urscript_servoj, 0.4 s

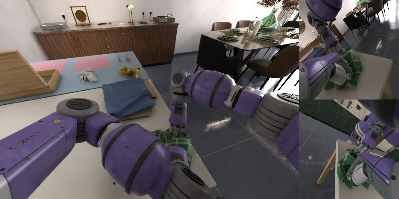R joints 106 21 -89 65 109 -104 -126, 483 -96 814, 0 0 -100, -99 13 0, 0, tips 15 50 119, 17 56 124, 4 54 124, -12 53 122. L joints 100 8 -104 129 30 -107 113, 331 -74 813, 1 0 -100, -100 10 -1, 0, tips 15 -52 118, 24 -54 124, 4 -53 123, -12 -54 121. Torso joints 372. Base. Head 4 42. Camera 187 6 1258, 74 5 -67, 7 -100 0
servoj([1.8561, 0.3600, -1.5542, 1.1339, 1.9054, -1.8072, -2.2051]) # right
rq_move(255) # right
set_thumb([0.015, 0.050, 0.119]) # right
set_index([0.017, 0.056, 0.124]) # right
set_middle([0.004, 0.054, 0.124]) # right
set_ring([-0.012, 0.053, 0.122]) # right
servoj([1.7371, 0.1332, -1.8080, 2.2544, 0.5150, -1.8753, 1.9636]) # left
rq_move(255) # left
set_thumb([0.015, -0.052, 0.118]) # left
set_index([0.024, -0.054, 0.124]) # left
set_middle([0.004, -0.053, 0.123]) # left
set_ring([-0.012, -0.054, 0.121]) # left
set_torso([0.372])
set_base([0.000, 0.000, 0.0000])
set_head([0.0707, 0.7324])

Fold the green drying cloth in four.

servoj([1.8543, 0.3585, -1.5552, 1.1302, 1.9040, -1.8055, -2.2080]) # right
set_thumb([0.020, 0.071, 0.106]) # right
set_index([0.020, 0.037, 0.116]) # right
set_middle([0.004, 0.046, 0.120]) # right
set_ring([-0.012, 0.052, 0.122]) # right
servoj([1.7359, 0.1333, -1.8078, 2.2509, 0.5171, -1.8730, 1.9615]) # left
set_thumb([0.015, -0.043, 0.124]) # left
set_index([0.021, -0.051, 0.125]) # left
set_middle([0.004, -0.052, 0.126]) # left
set_ring([-0.012, -0.048, 0.121]) # left
